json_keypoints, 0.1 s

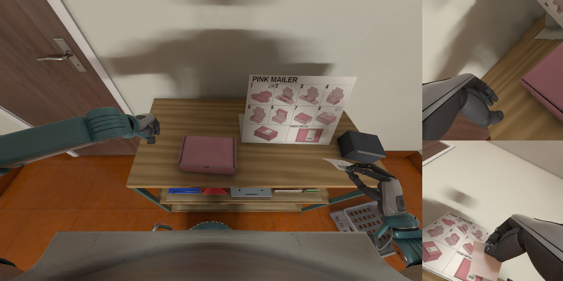R 321 -456 911, 85 29 -43, 48 -12 87, 0, tips 15 41 123, 21 51 125, 4 53 125. L 457 215 909, 2 0 -100, -100 6 -2, 23, tips 15 -28 124, 21 -65 125, 4 -66 125. Base. Head 0 56. Camera 137 1 1357, 56 0 -83, 0 -100 0
{"right": {"points": [218.2, -490.8, 963.3, 315.7, -454.3, 902.8, 325.3, -456.8, 920.1], "thumb": [15.3, 41.0, 123.3], "index": [21.0, 50.8, 125.0], "middle": [3.6, 53.4, 124.6]}, "left": {"points": [454.4, 214.7, 1029.0, 435.5, 216.3, 908.6, 478.2, 213.6, 909.5], "thumb": [15.3, -27.9, 124.2], "index": [21.0, -65.3, 125.2], "middle": [4.1, -66.0, 125.2]}, "base": [0.0, 0.0, 0.000], "head": [0.001, 0.979]}

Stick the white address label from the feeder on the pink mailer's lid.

{"right": {"points": [218.4, -491.5, 963.0, 315.9, -455.0, 902.4, 325.5, -457.5, 919.8], "thumb": [17.6, 51.5, 119.4], "index": [20.1, 41.8, 121.1], "middle": [3.9, 50.0, 123.0]}, "left": {"points": [454.4, 213.9, 1028.9, 435.3, 215.5, 908.5, 478.3, 212.7, 909.4], "thumb": [15.2, -27.7, 123.8], "index": [21.3, -66.2, 124.9], "middle": [4.1, -66.3, 124.9]}, "base": [-1.0, 36.5, 0.002], "head": [0.002, 0.977]}
